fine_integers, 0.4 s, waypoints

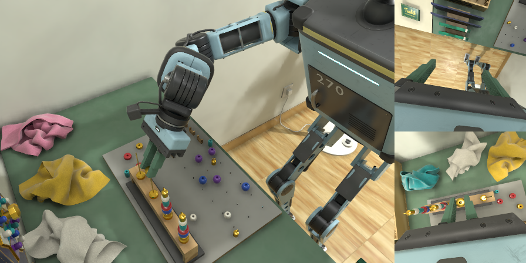R 670 -99 191, 52 2 -86, 0 -100 -2, 20. L 356 325 352, 0 0 -100, 0 -100 0, 110. Base. Camera 821 311 743, -40 -57 -72, -82 57 0
67009,-9873,19129,-30026,48,-8358,1989,35623,32518,35221,31408,-20,-10,11000,0,0,0

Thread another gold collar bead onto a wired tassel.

67015,-10001,14449,-30022,62,-8373,1024,35606,32480,35229,31408,-20,-10,11000,-6,-18,0
